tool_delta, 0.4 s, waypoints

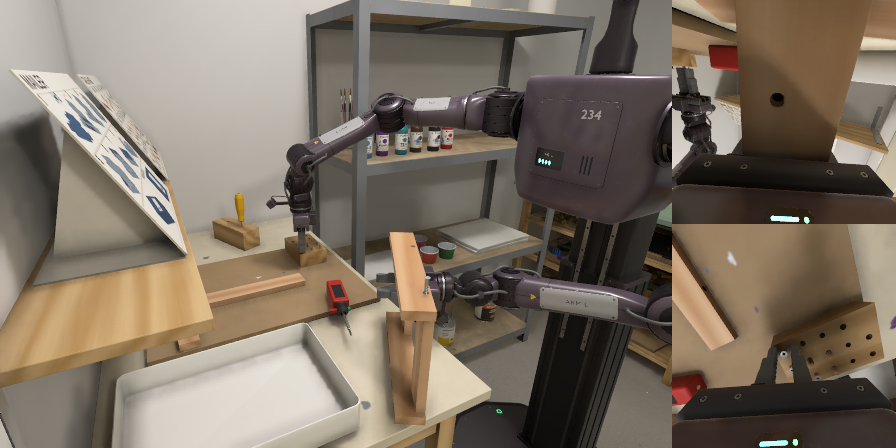R -109 494 1088, 0 100 0, -11 0 99, 19. L 102 445 764, -100 0 7, -7 0 -100, 59. Base. Camera 574, 0 36 93, 100 1 0

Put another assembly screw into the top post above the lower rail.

R500500503500500500481 L507499499500500503490 B500500500
